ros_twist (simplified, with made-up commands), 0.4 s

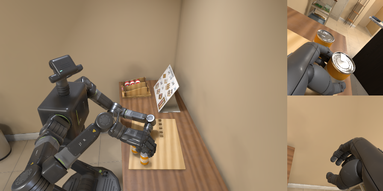R 479 -327 1196, 41 -7 -91, 89 -16 42, 24, tips 16 27 124, 21 67 125, 4 66 125, -13 67 121, -28 69 109. L 396 -3 847, -77 -49 -41, -54 84 0, 46, tips 15 -17 124, 21 -77 125, 3 -78 126, -13 -78 122, -28 -73 109. Base. Camera 480 -873 1843, -3 83 -56, 100 4 1

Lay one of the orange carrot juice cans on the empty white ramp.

right_twist: {linear: {x: -0.001, y: 0.001, z: 0.001}, angular: {x: 0.00, y: 0.00, z: 0.00}}
right_gripper: {position: 0.024}
right_thumb: {thumb_x: 0.000, thumb_y: 0.000, thumb_z: 0.000}
right_index: {index_x: 0.000, index_y: 0.000, index_z: 0.000}
right_middle: {middle_x: 0.000, middle_y: 0.000, middle_z: 0.000}
right_ring: {ring_x: 0.000, ring_y: 0.000, ring_z: 0.000}
right_little: {little_x: 0.000, little_y: 0.000, little_z: 0.000}
left_twist: {linear: {x: -0.039, y: 0.147, z: 0.061}, angular: {x: 0.40, y: -0.17, z: 0.42}}
left_gripper: {position: 0.031}
left_thumb: {thumb_x: 0.000, thumb_y: 0.003, thumb_z: 0.002}
left_index: {index_x: 0.001, index_y: -0.003, index_z: 0.001}
left_middle: {middle_x: 0.001, middle_y: -0.003, middle_z: 0.000}
left_ring: {ring_x: 0.000, ring_y: 0.000, ring_z: 0.000}
left_little: {little_x: 0.000, little_y: 0.000, little_z: 0.000}
cmd_vel: {linear: {x: 0.000, y: 0.000}, angular: {z: 0.000}}
